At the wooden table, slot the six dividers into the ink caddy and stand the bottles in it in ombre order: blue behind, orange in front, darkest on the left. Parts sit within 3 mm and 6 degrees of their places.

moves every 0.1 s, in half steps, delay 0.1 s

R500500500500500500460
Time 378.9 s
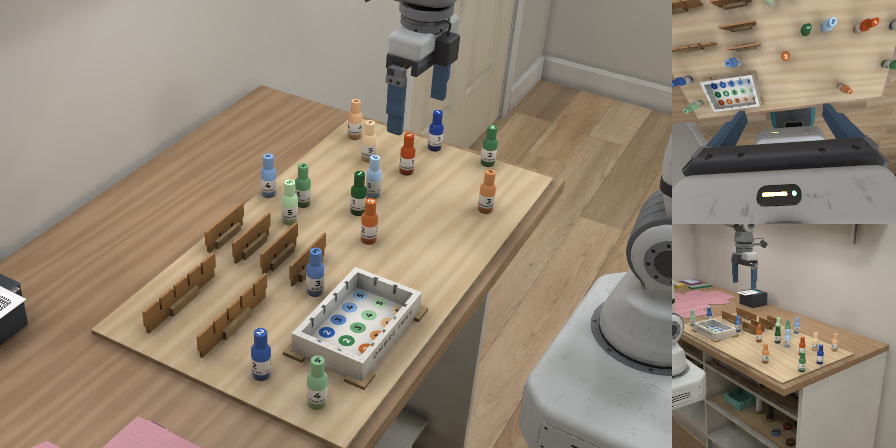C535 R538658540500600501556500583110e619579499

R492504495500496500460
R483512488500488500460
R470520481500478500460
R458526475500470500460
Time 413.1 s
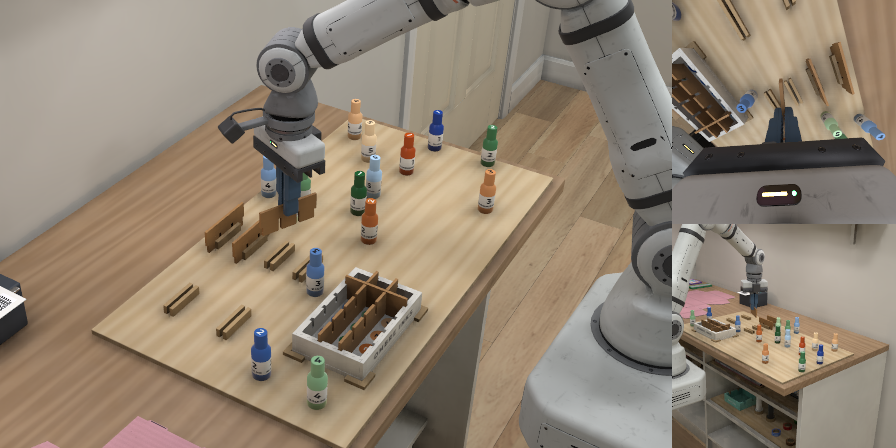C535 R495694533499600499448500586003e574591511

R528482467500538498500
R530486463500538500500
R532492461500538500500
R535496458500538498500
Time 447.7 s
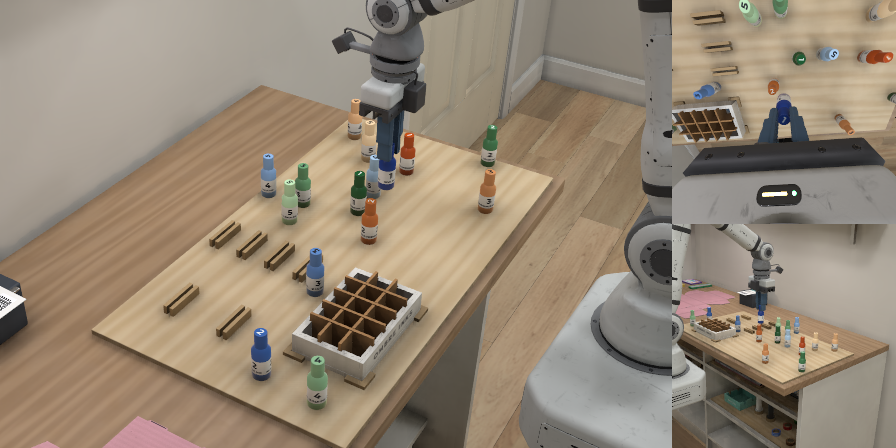C535 R528683549500600500552500586015e600582509

R459500395
R457500395
R457498395
R457500395
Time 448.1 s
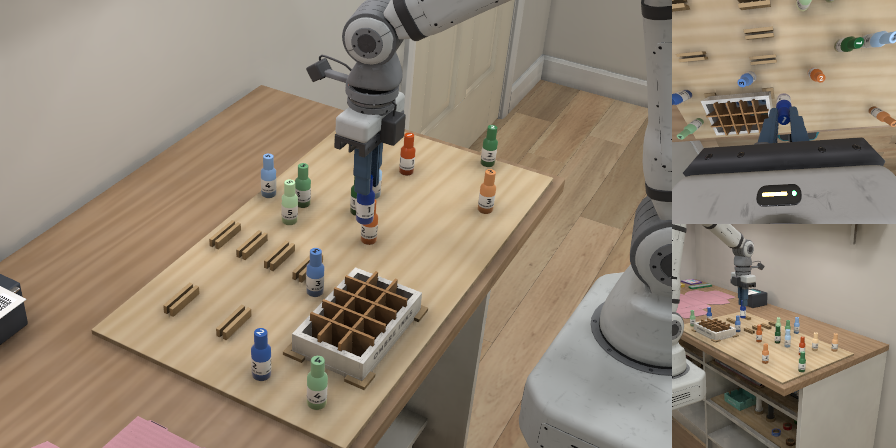C535 R519683527500600500552500586015e598582504

R457500395
R457500395500500500500
R455500395
R457504397
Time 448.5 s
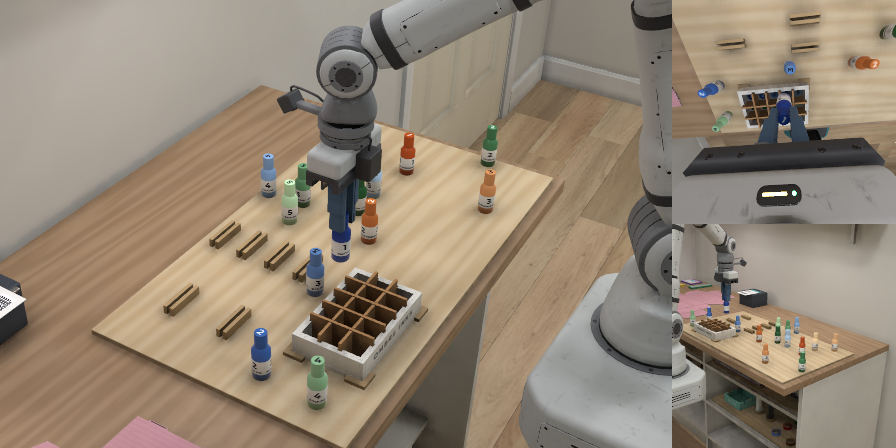C535 R510683504500600501552499586015e592583499

R463522412
R473542433
R482548462
R492540485
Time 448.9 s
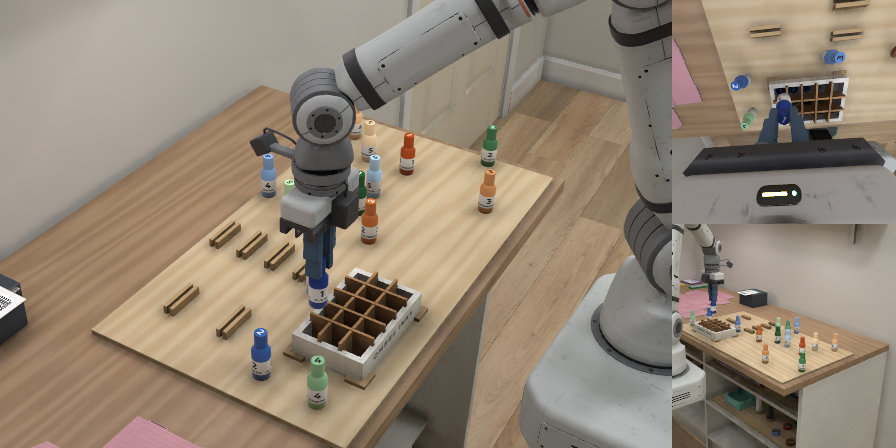C535 R504690489500600501552499586015e584586495

R498522498
hold
R500500500
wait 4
R500508500
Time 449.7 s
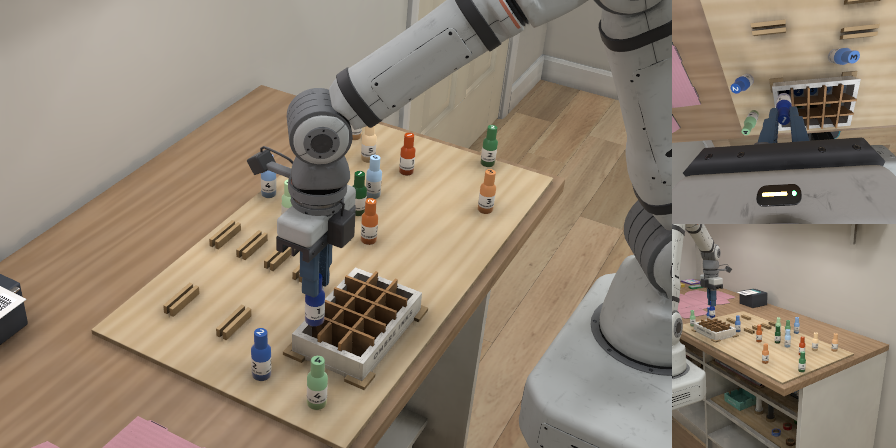C535 R503693489500600500552500586015e583586495

R502516498
R502520498
R502522500
R500528500
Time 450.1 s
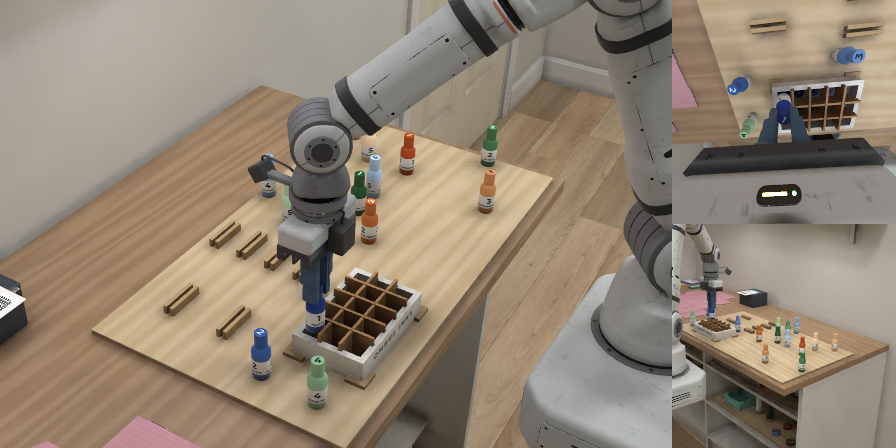C535 R504698488500600500552500586015e581587495

R500534500
R500532500
R500526500
R500514500
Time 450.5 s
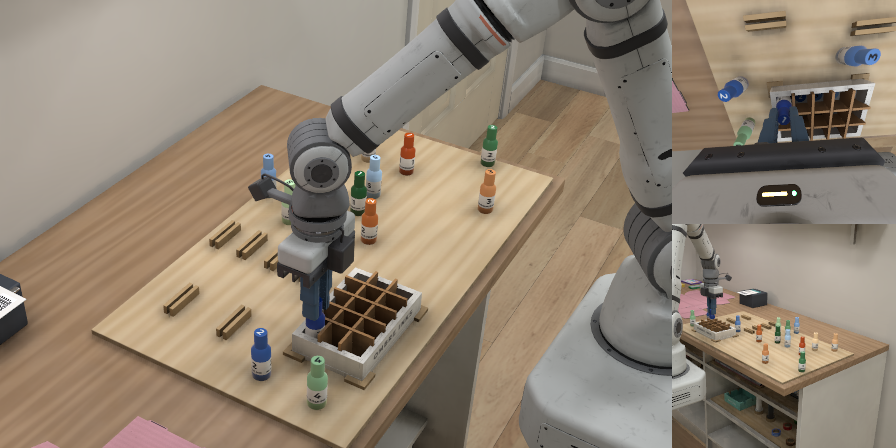C535 R504704488500600500552500586015e577589494

hold
hold
R500500500500500500514
R500500500500500500505
hold
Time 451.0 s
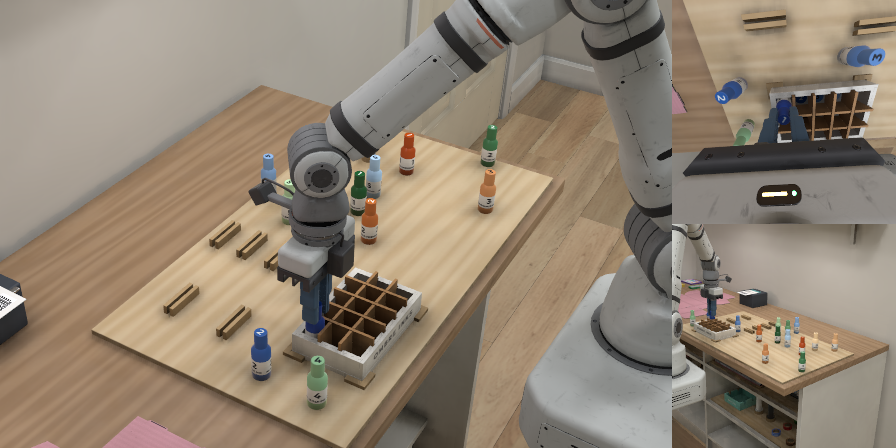C535 R504705488500600500552500586021e577589494

hold
R500490500
R500470500
R494446495
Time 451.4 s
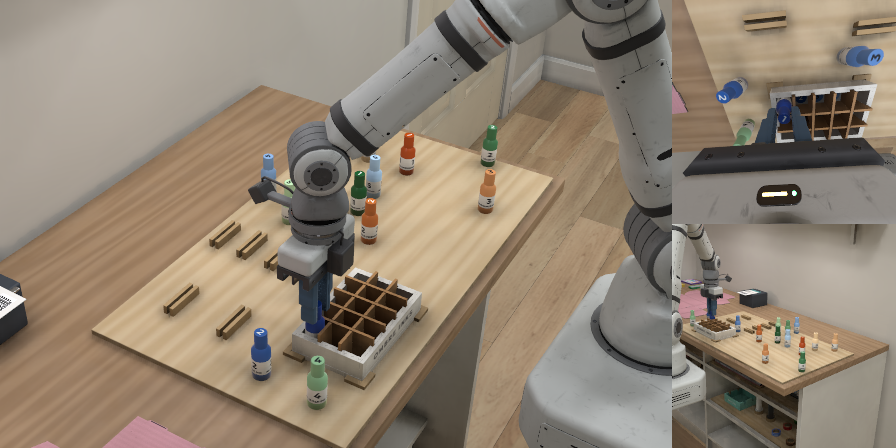C535 R504702488500600500552500586020e578588494

R483428488
R463436474500500500515
R438462457
R431498450
